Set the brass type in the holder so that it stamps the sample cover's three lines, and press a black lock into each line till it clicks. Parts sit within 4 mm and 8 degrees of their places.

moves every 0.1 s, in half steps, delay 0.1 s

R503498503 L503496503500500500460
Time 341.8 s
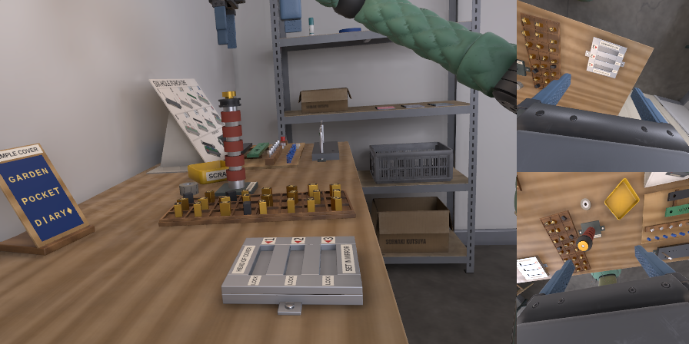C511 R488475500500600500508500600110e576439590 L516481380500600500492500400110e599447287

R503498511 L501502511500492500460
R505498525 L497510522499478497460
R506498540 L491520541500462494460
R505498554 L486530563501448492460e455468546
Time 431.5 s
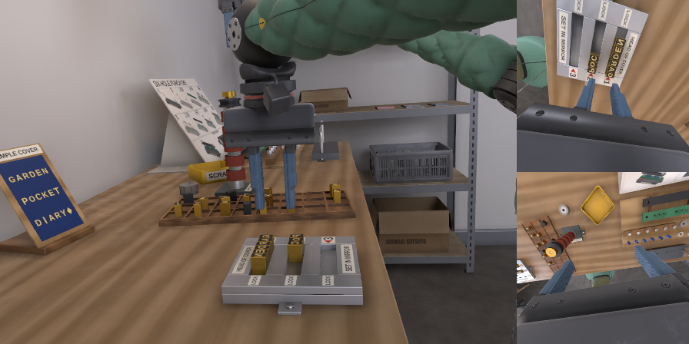C511 R490475525500600500508500600110e586445605 L506536392500600500401500512029e577476287

L448496613500498500500e403474597
L451496610500496500500e411478597
L452498608e414488600
L454502601501498503500e425494595
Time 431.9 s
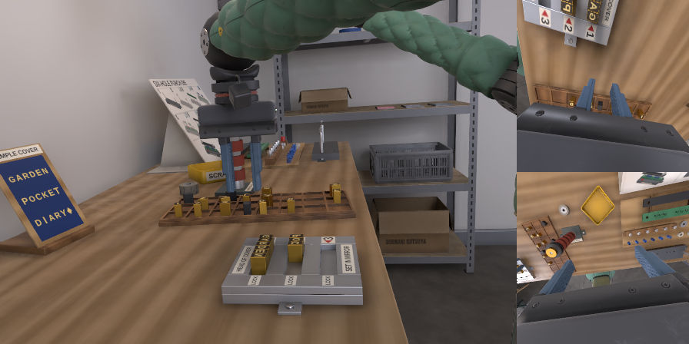C511 R490475525500600500508500600110e586445605 L495536416501600499400501509029e558470307

L461510586501496503500e436502584
L471518564e451510566
L484526535502498501500e467516542
L496526511502498501500e480518521
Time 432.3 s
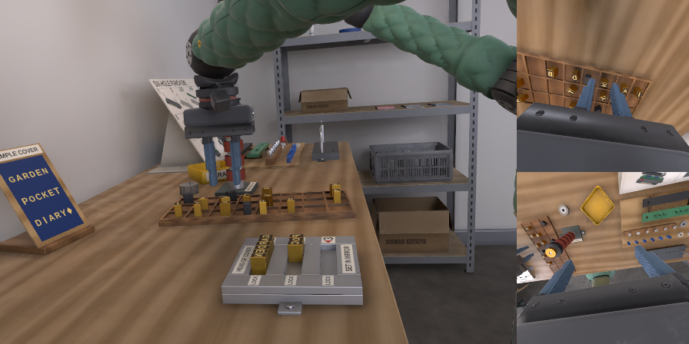C511 R490475526500600500508500600110e587445605 L486539436500600500400500507029e545469325

L501518498
L503508499
L503502499
hold
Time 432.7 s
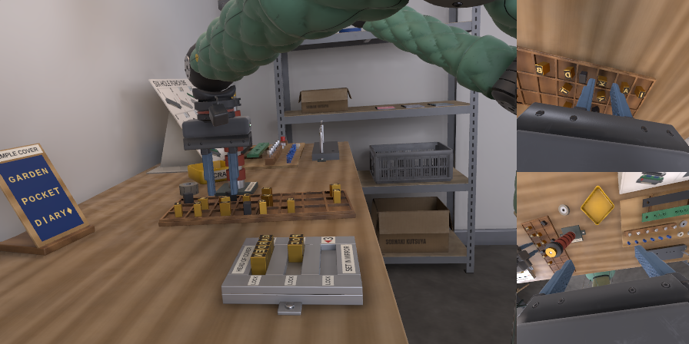C511 R490475526500600500508500600110e587445605 L486543437500600500400500507029e544470325

hold
hold
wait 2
L501498496
L502498494
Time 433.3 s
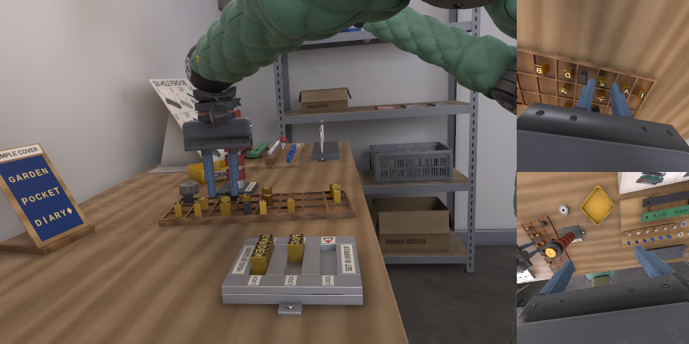C511 R490475526500600500508500600110e587445605 L486543436500600500400500507029e544470325

hold
hold
hold
L502508501500498500500
L503520499
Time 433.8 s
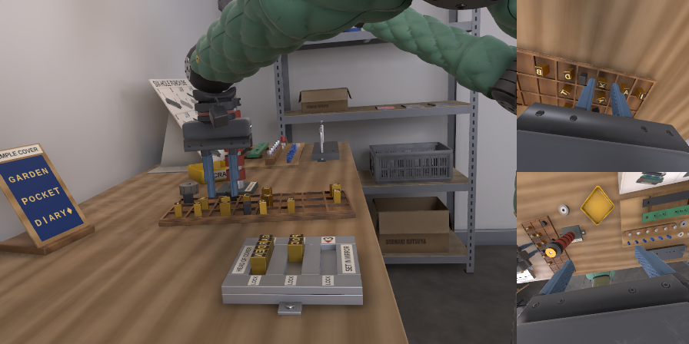C511 R490475526500600500508500600110e587445605 L486544436500600500400500506029e544470324

L503526499
L503520499
L503514499
L503506499
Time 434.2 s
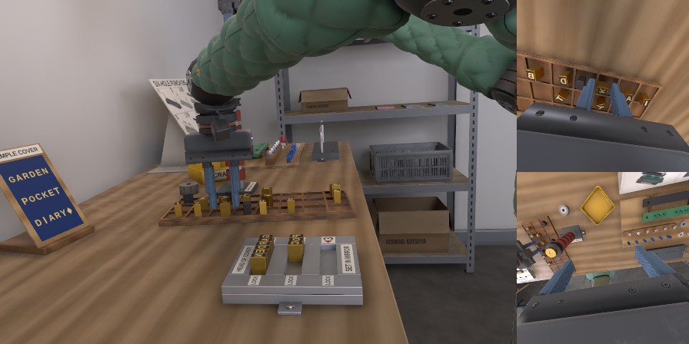C511 R490475526500600500508500600110e587445605 L486549436500600500400500506029e543473325

hold
hold
L500498500500500500471
hold
L503498499
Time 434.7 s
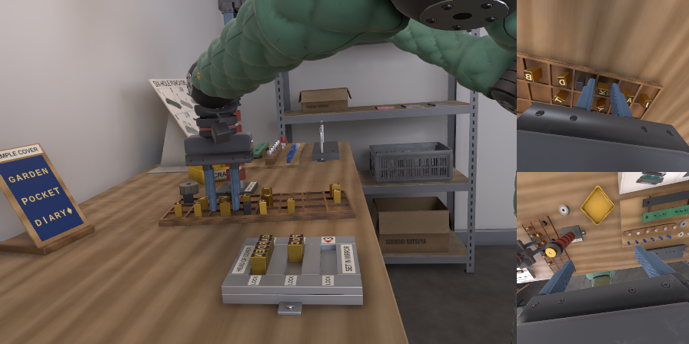C511 R490475526500600500508500600110e587445605 L486550436500600500400500506029e543474325

hold
hold
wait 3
L503482499
L503464499e499486508
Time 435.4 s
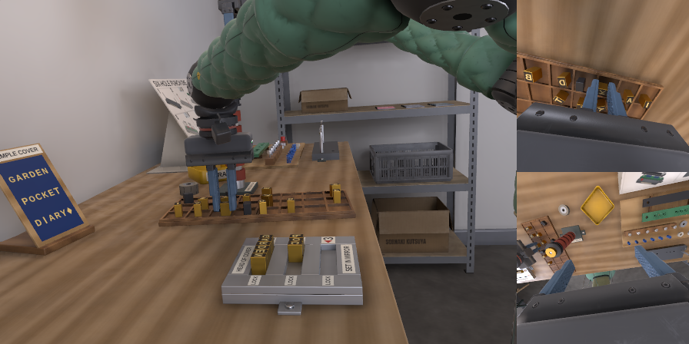C511 R490475526500600500508500600110e587445605 L486550436500600500400500506017e543474324

L506442489
L512430477
L526436447
L537450419500502500500e548494438
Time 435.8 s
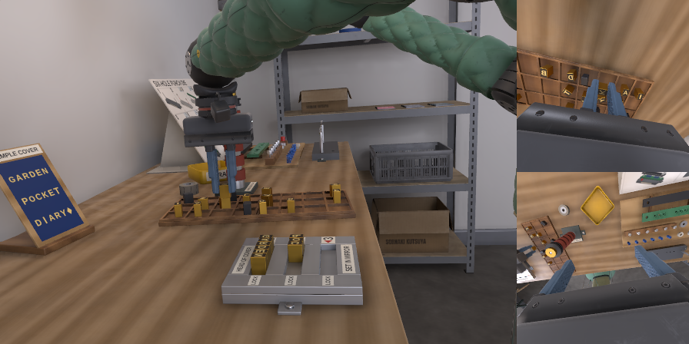C511 R490475526500600500508500600110e587445605 L487540434500600500400500506017e546469322

L546470399500504500500e559506423
L548486392e562518419
L549498388498502499500e567528417
L549498390500504500500e570530422
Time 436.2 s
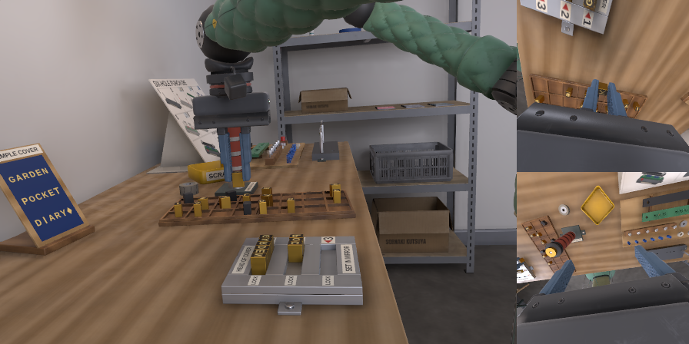C511 R490475526500600500508500600110e587445605 L495533414500600500400500507017e560469305

L547498393e573534425
L548498392500504500500e578534429
L546504397e576538436
L541510406498502499500e569540445
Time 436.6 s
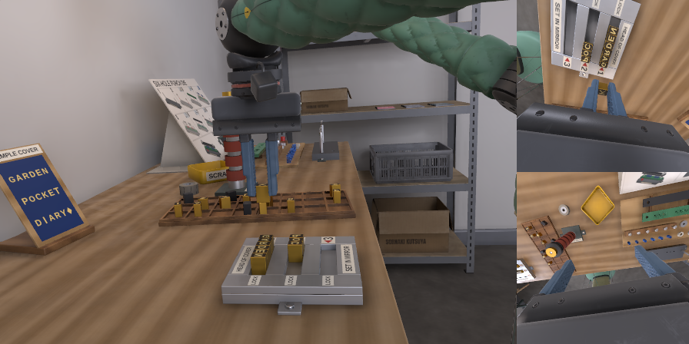C511 R490475525500600500508500600110e586445605 L505533390499600501401499510017e578476286

L532530426498504499500e551538460
L523542455
L515544480499504497500
L507530498
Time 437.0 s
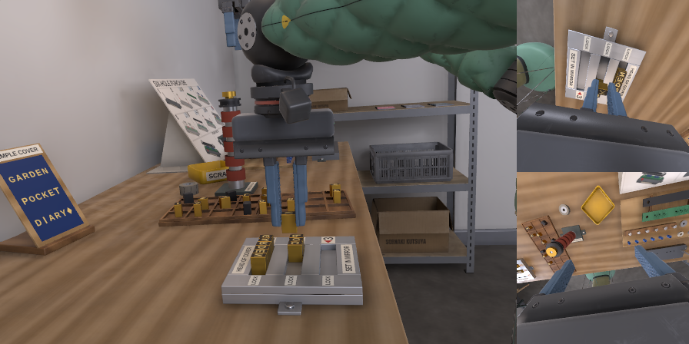C511 R490475525500600500508500600110e586445605 L512541374500600500401500512017e592485275

L503516505
L503508505499500502500
hold
hold
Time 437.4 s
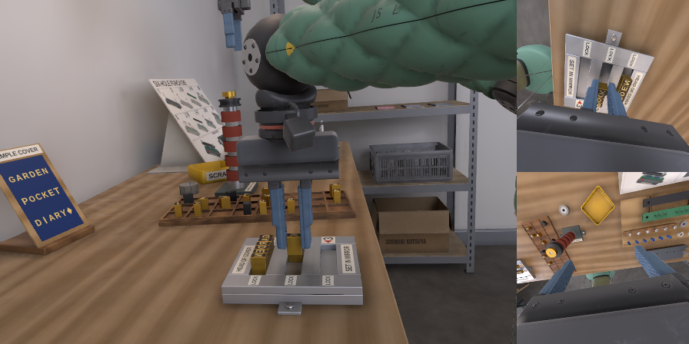C511 R490475525500600500508500600110e586445605 L513545374500600500401500514017e592486275

hold
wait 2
L501496503
L501496504
hold
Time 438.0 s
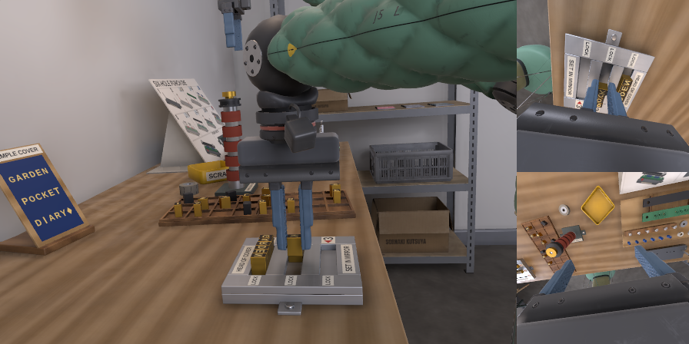C511 R490475525500600500508500600110e586445605 L513545374500600500401500514017e592486275

L501496504
hold
hold
hold
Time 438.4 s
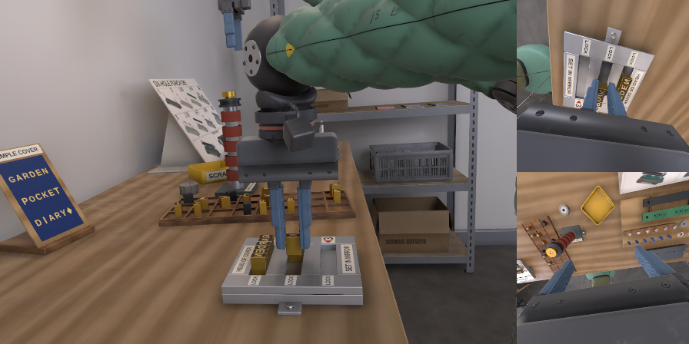C511 R490475525500600500508500600110e586445605 L512545374500600500401500514017e591486276

L503500503
L503504505
L503508505
L503508503
L504508501
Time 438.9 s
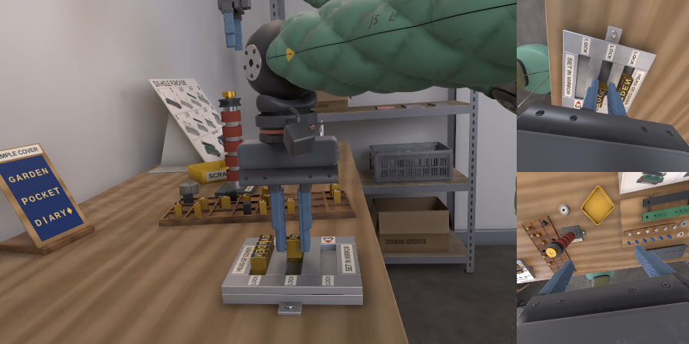C511 R490475525500600500508500600110e586445605 L512546375500600500401500514017e591486276

L503506503
L503506505
hold
hold
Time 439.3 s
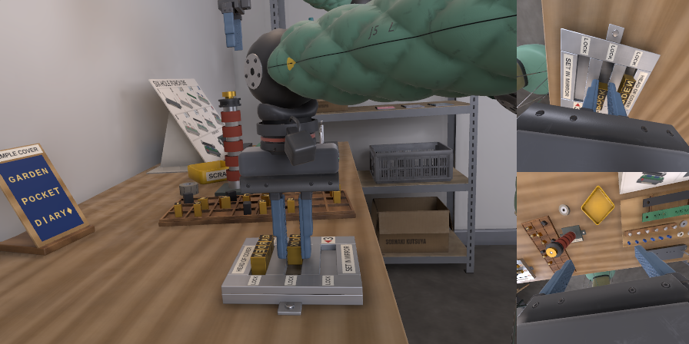C511 R490475525500600500508500600110e586445605 L513548375500600500401500514017e590487276

hold
L502496501500500500512
hold
hold
hold
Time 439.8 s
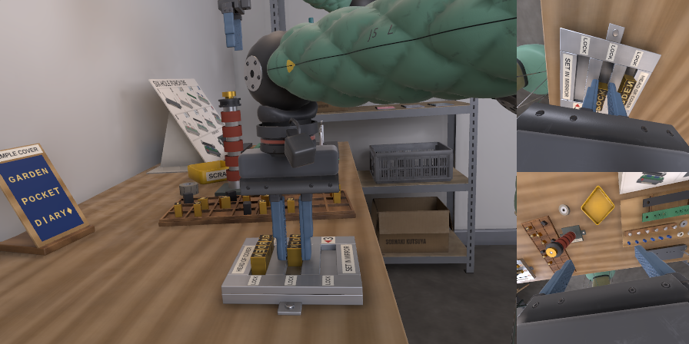C511 R490475525500600500508500600110e586445605 L513549375500600500401500514027e590487276

hold
hold
L504482501
L503464505e491484508
L499450521500502500500e480470517
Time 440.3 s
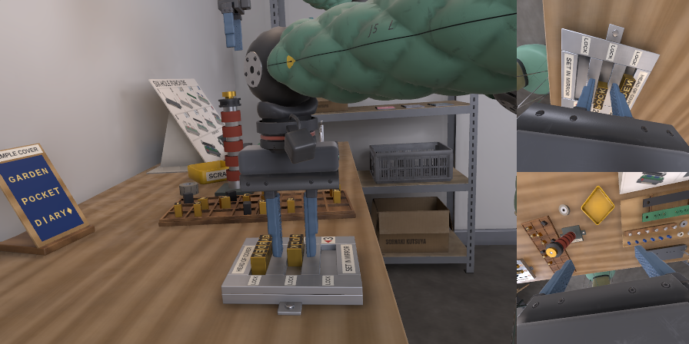C511 R490475525500600500508500600110e586445605 L513547375500600500401500514029e591487276

L498444544500504500500
L495452574500504500500
L491468598500504500500
L491486611500504500500e414462569
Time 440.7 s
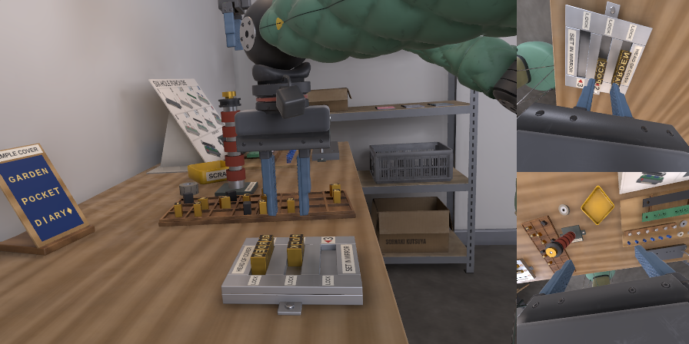C511 R490475525500600500508500600110e586445605 L511537387500600500401500516029e584480281

L492494615500504500500e411462578
L492496613500504500500e415468580
L492496615502504501500e414474588
L491496617502504501500e414480594
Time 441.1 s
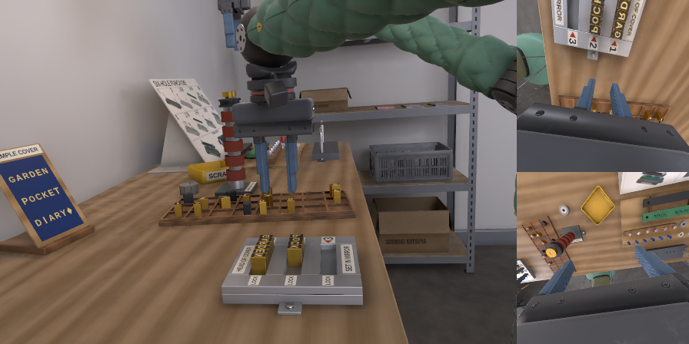C511 R490475525500600500508500600110e586445604 L509536411500600500402500519029e568472296

L491496617500504500500e418484595
L490496615500504500500e423486599
L490498613502504501500e432486600
L492500609502504501500e436490599
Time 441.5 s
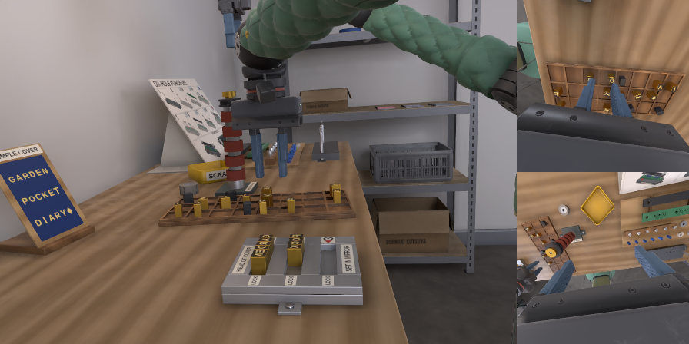C511 R490475526500600500508500600110e586445605 L507536439501600500403501522029e549466321

L494504603501504503500e441498596
L493510590499504502500e449504586
L495518568500504500500e461510569
L497524541502504501500
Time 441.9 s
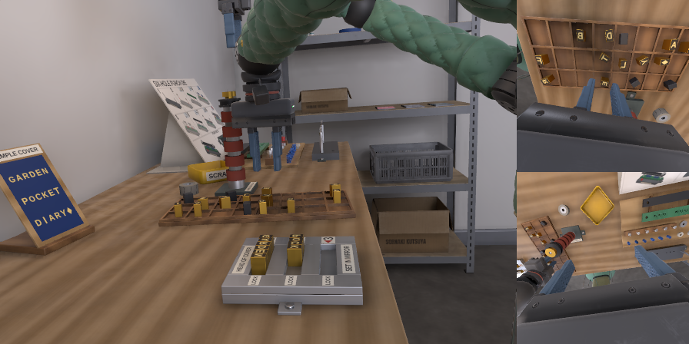C511 R490475526500600500508500600110e586445605 L505538457500600499403500525029e541464335

L499526515
L503518499502502501500
L503508497
hold
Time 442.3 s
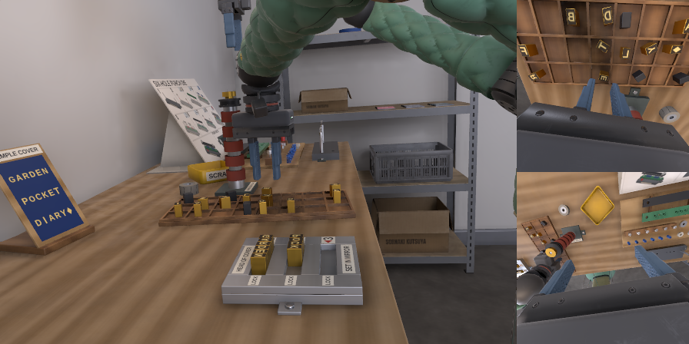C511 R490475526500600500508500600110e586445605 L505543460500600500404500527029e537466340

hold
L501498498
hold
hold
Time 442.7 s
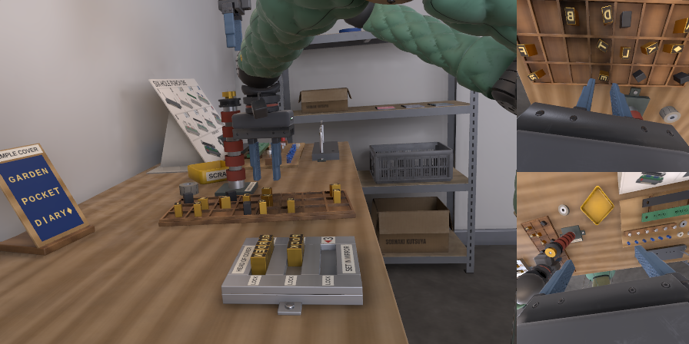C511 R490475526500600500508500600110e587445605 L505543461500600500404500527029e537467340

hold
L503498497
L502498494
L502498494
hold
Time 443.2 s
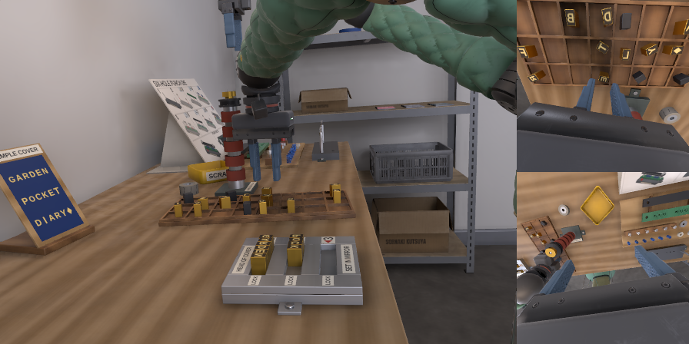C511 R490475526500600500508500600110e587445605 L505543460500600500404500527029e537467340

hold
L503510499500502500500
L501520498
L501526496500502500500
L501522496
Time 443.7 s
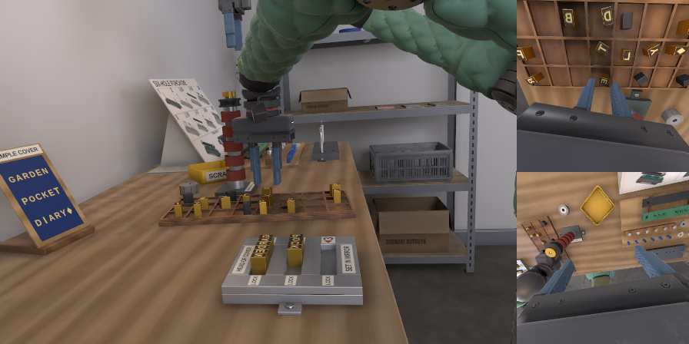C511 R490475526500600500508500600110e587445605 L505546460500600500404500528029e537468340

L503514499
L503506499
hold
hold
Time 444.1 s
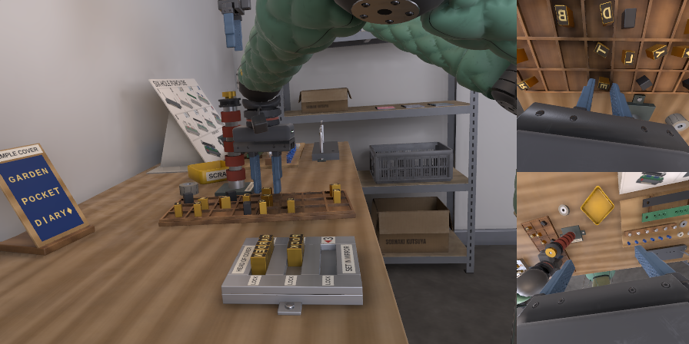C511 R490475526500600500508500600110e587445605 L505550460500600500404500528029e536470340

L501498498500500500471
hold
hold
hold
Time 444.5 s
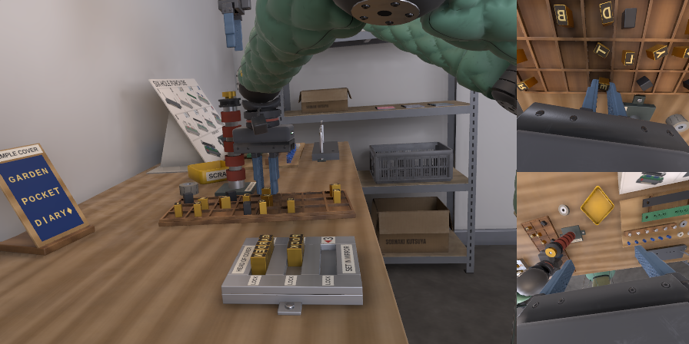C511 R490475526500600500508500600110e587445605 L505550460500600500404500528017e536471340

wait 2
L503482499e498496506
L503466497e503486505
L503452490
L504444482500498500500
